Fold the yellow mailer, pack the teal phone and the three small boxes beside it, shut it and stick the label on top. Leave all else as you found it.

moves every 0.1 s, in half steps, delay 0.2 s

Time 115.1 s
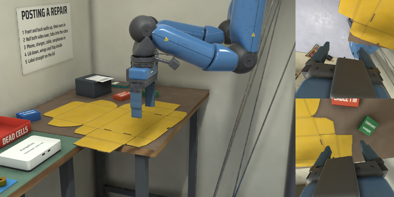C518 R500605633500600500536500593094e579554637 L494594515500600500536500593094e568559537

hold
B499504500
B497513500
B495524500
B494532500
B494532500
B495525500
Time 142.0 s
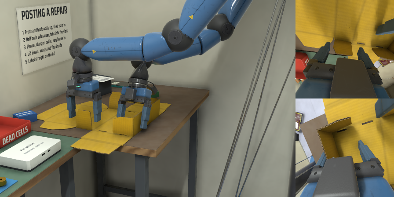C518 R484623559485591462413506549084e564546607 L445618559500600500591500459090e521544537

L527476487
L534478485
L541482482
L546490479
L549498478498500493493
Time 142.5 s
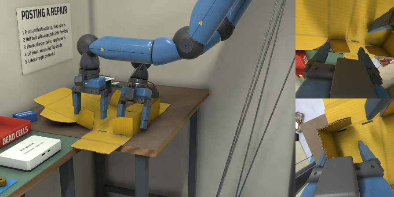C518 R484623559485591462413506550084e564546607 L452610557497600501591503459091e531550534

L549508478
L546514479498500493485
L541524483
L529528488498500493497
L515528492
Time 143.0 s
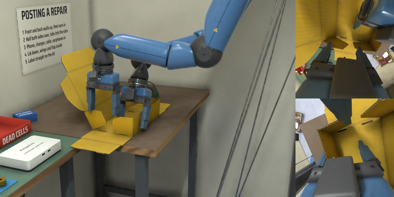C518 R484623559484591462413506549085e563546607 L464608551497600501591503459076e543555530

L506528495
hold
hold
L488502505498500493518
L469480513
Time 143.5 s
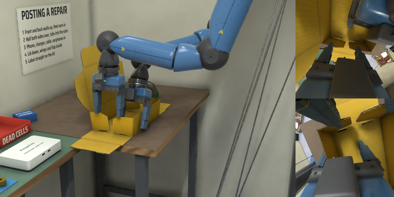C518 R484623559484591462413506549085e563545607 L466609551497600501591503459072e544555530

L450474520
L447482523
L444488524
L447488521
L467494513
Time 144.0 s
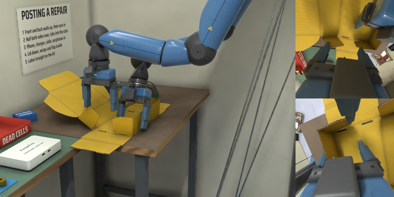C518 R484623559484591462413506549084e564546607 L455603556500600500591500459090e531550534

L486500504
hold
hold
hold
hold
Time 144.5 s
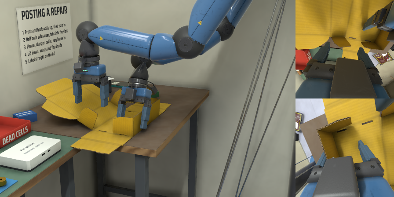C518 R484623559484591462413506549084e564546607 L451602558500600500591500459090e527548535

L494506500
L494508500
hold
hold
hold
L479500502
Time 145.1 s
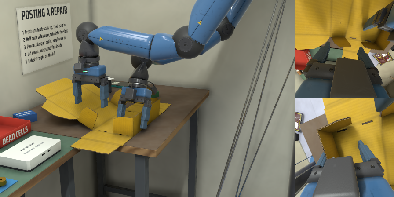C518 R484623559484591462413506549084e564546607 L451603558500600500591500459090e527548536

L465500506
L474520504
L491548501
L496558499
L499554497
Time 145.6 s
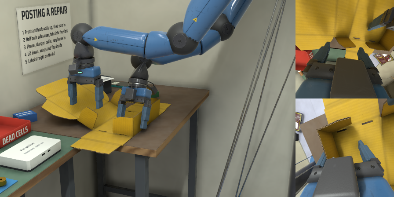C518 R484623559484591462413506549084e564546607 L447608558500600500591500459090e523545537

L511532493
L524510489
L531490487
L534482484
L540488481501502498500
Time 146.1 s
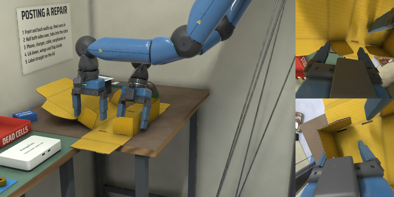C518 R484623559484591462413506549084e564546607 L452612556499600500591501459090e528548535

L541494482501502498494
L541504482499500496500
L541510482499500496486
L536518484
L526522489497500495496
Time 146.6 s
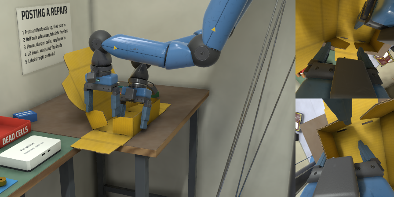C518 R484623559484591462413506550084e564546607 L463609552498600501591503458077e540554531

L517524493
L512526495
L510526495
hold
L510526495
